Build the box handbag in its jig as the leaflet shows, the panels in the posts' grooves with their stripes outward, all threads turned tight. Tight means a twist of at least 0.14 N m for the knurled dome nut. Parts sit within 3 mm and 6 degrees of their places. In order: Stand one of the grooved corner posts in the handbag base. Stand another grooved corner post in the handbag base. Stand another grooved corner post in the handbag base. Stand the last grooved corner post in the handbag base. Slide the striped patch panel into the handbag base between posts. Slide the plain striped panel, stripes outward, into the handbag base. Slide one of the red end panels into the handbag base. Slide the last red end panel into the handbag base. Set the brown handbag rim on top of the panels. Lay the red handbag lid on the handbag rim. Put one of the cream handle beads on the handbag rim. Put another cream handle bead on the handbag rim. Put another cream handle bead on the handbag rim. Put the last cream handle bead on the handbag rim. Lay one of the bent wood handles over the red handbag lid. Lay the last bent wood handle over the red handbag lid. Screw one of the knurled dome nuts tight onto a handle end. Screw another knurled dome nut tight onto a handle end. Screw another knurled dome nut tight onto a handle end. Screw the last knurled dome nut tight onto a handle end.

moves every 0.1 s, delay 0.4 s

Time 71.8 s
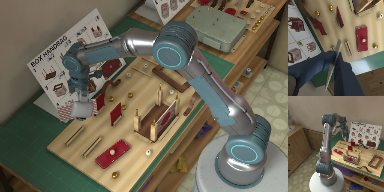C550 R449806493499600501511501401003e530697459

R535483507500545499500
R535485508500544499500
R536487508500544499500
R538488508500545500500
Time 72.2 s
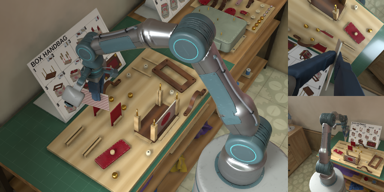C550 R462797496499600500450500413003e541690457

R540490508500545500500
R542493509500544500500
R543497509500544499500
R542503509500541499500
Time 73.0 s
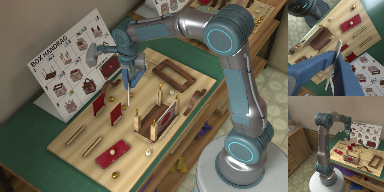C550 R493790502499600499402499520003e562681452

R504521500500506499500
R501517499500502500500
R501512499
R501508499
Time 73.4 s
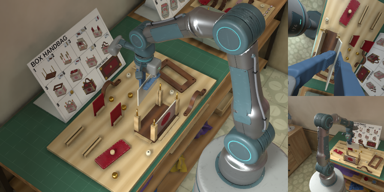C550 R503798504499600500417500556003e564681454

R501505500
R501504500
hold
R501500499
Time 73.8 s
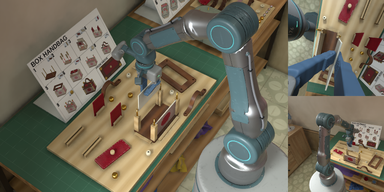C550 R504804504500600500419500559003e561682456

hold
hold
hold
hold
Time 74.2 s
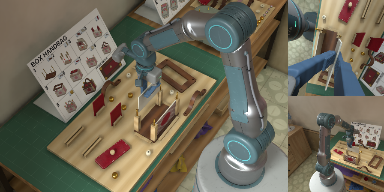C550 R504806505499600500419500559003e560682456

hold
hold
R500499499
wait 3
R500502498501500500500
R500504498
R500505498501500500500
R500504499
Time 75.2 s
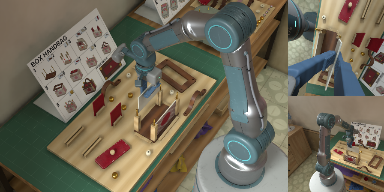C550 R503806504499600500419500559003e560682456

R500504499
R501503499
hold
hold
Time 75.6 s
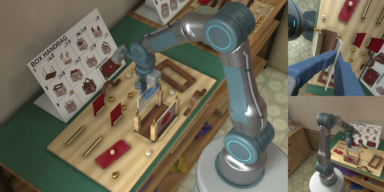C550 R503808504500600501419499559003e559683457

hold
hold
hold
R501508500
R501517500
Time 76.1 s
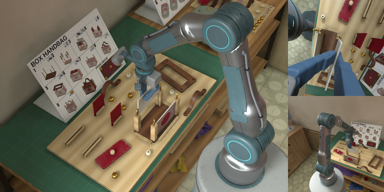C550 R503809504499600501419499559003e559683457

R501525500
R501527499
R501529499
R501529499
R501524500
R501518500
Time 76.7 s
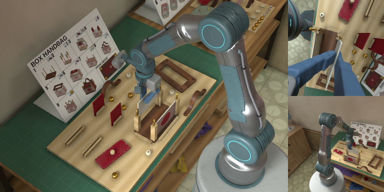C550 R503817504500600501419499559003e554685461

R501511500
R501507499
hold
R501500499
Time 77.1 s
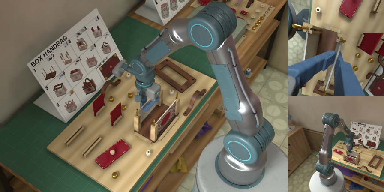C550 R503828504500600501419499559003e548689466

hold
hold
R501500500501500500518
hold
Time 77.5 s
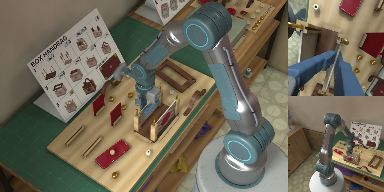C550 R503831504499600501419499559003e547690467

hold
hold
hold
hold
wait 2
